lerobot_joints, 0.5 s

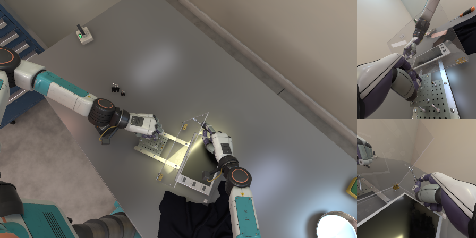R joints 74 39 -107 82 -8 17 109, 544 -21 47, -10 57 -82, 70 62 35, 0, tips 33 78 94, 29 110 116, 5 29 74, -8 26 68, -19 29 65. L joints 66 66 -100 126 18 -20 55, 410 100 70, 17 -30 -94, -66 67 -33, 0, tips 21 -44 80, 19 -42 116, 6 -36 87, -9 -31 78, -20 -32 71. Torso joints 495. Camera 362 -181 886, 18 32 -93, 76 -64 -8
{"right_j1.pos": 74.0, "right_j2.pos": 38.9, "right_j3.pos": -106.8, "right_j4.pos": 82.4, "right_j5.pos": -7.8, "right_j6.pos": 17.3, "right_j7.pos": 108.6, "right_grip.pos": 0, "right_thumb_x.pos": 32.7, "right_thumb_y.pos": 78.2, "right_thumb_z.pos": 94.1, "right_index_x.pos": 28.7, "right_index_y.pos": 110.3, "right_index_z.pos": 115.8, "right_middle_x.pos": 5.4, "right_middle_y.pos": 28.9, "right_middle_z.pos": 74.1, "right_ring_x.pos": -8.4, "right_ring_y.pos": 25.7, "right_ring_z.pos": 68.5, "right_little_x.pos": -19.4, "right_little_y.pos": 28.5, "right_little_z.pos": 64.7, "left_j1.pos": 66.0, "left_j2.pos": 65.6, "left_j3.pos": -100.0, "left_j4.pos": 125.8, "left_j5.pos": 18.2, "left_j6.pos": -19.5, "left_j7.pos": 55.4, "left_grip.pos": 0, "left_thumb_x.pos": 21.5, "left_thumb_y.pos": -44.3, "left_thumb_z.pos": 80.2, "left_index_x.pos": 19.2, "left_index_y.pos": -42.0, "left_index_z.pos": 115.5, "left_middle_x.pos": 6.0, "left_middle_y.pos": -36.3, "left_middle_z.pos": 86.9, "left_ring_x.pos": -8.9, "left_ring_y.pos": -31.3, "left_ring_z.pos": 78.3, "left_little_x.pos": -19.6, "left_little_y.pos": -32.3, "left_little_z.pos": 70.9, "t1.pos": 494.7}

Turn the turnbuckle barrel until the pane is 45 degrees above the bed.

{"right_j1.pos": 73.7, "right_j2.pos": 42.5, "right_j3.pos": -106.9, "right_j4.pos": 87.5, "right_j5.pos": -8.1, "right_j6.pos": 15.3, "right_j7.pos": 107.6, "right_grip.pos": 0, "right_thumb_x.pos": 33.3, "right_thumb_y.pos": 77.9, "right_thumb_z.pos": 94.4, "right_index_x.pos": 29.3, "right_index_y.pos": 110.9, "right_index_z.pos": 115.4, "right_middle_x.pos": 5.3, "right_middle_y.pos": 29.2, "right_middle_z.pos": 73.8, "right_ring_x.pos": -8.7, "right_ring_y.pos": 25.7, "right_ring_z.pos": 68.7, "right_little_x.pos": -18.5, "right_little_y.pos": 28.7, "right_little_z.pos": 64.4, "left_j1.pos": 64.8, "left_j2.pos": 65.3, "left_j3.pos": -99.9, "left_j4.pos": 124.9, "left_j5.pos": 17.3, "left_j6.pos": -19.5, "left_j7.pos": 55.7, "left_grip.pos": 0, "left_thumb_x.pos": 21.3, "left_thumb_y.pos": -44.8, "left_thumb_z.pos": 79.9, "left_index_x.pos": 18.7, "left_index_y.pos": -41.5, "left_index_z.pos": 115.5, "left_middle_x.pos": 6.6, "left_middle_y.pos": -36.6, "left_middle_z.pos": 87.1, "left_ring_x.pos": -9.0, "left_ring_y.pos": -31.1, "left_ring_z.pos": 77.9, "left_little_x.pos": -19.4, "left_little_y.pos": -32.3, "left_little_z.pos": 71.7, "t1.pos": 494.3}
